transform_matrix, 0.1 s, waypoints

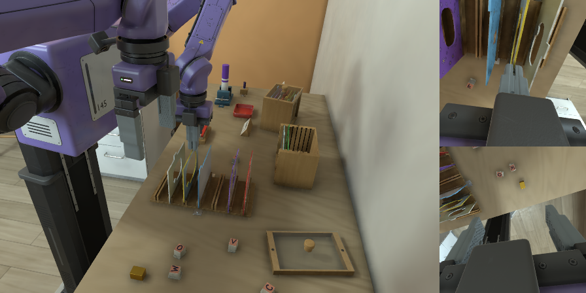R 361 -225 340, 0 0 -100, 0 -100 0, 94. L 307 63 145, 0 0 -100, -99 -15 0, 2. Base. Camera 597 -599 593, -26 80 -53, 94 33 4
right matrix: 1.000 0.001 0.001 0.361 0.001 -1.000 0.002 -0.225 0.001 -0.002 -1.000 0.340; gripper: 0.094
left matrix: 0.150 -0.989 0.001 0.307 -0.989 -0.150 -0.003 0.063 0.003 0.000 -1.000 0.145; gripper: 0.002
base: 0.000 0.000 0.000

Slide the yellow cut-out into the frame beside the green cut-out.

right matrix: 1.000 0.001 0.002 0.360 0.001 -1.000 0.001 -0.224 0.002 -0.001 -1.000 0.340
left matrix: 0.151 -0.988 -0.001 0.307 -0.988 -0.151 -0.004 0.063 0.004 0.002 -1.000 0.194; gripper: 0.000
base: 0.000 0.000 -0.001
